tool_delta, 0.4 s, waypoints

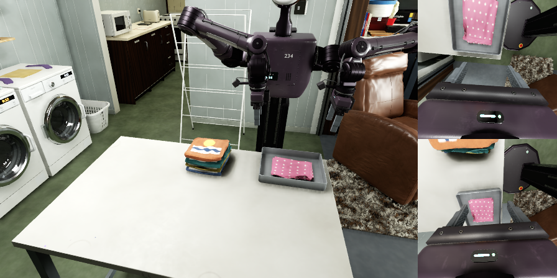R 198 488 1009, 9 100 0, 24 -2 97, 90. L 477 488 946, -11 99 4, 22 -2 98, 90. Base. Camera 1513, -1 51 86, 100 1 0

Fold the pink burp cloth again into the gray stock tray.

R535531470502508500520 L477534470501491500520
